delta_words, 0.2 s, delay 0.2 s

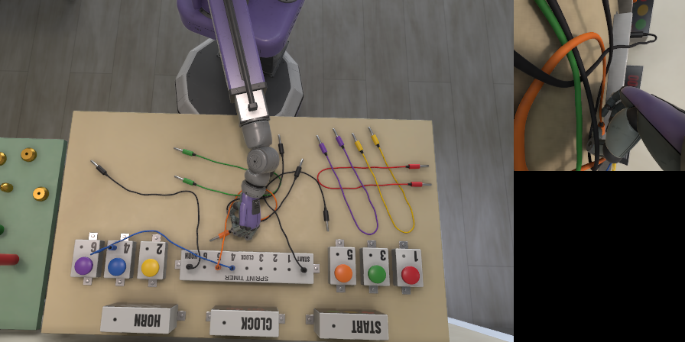R -68 1115 98, -70 65 -30, 40 0 -92, 6, tips 17 30 104, 18 66 105, 6 36 86, -9 31 78, -18 32 70. Base. Camera 1120, 0 97 23, 100 0 0

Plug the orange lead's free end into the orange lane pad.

R right 0 tipaway 0 open 1t501499499i500500500m500500500r500499499l500500501
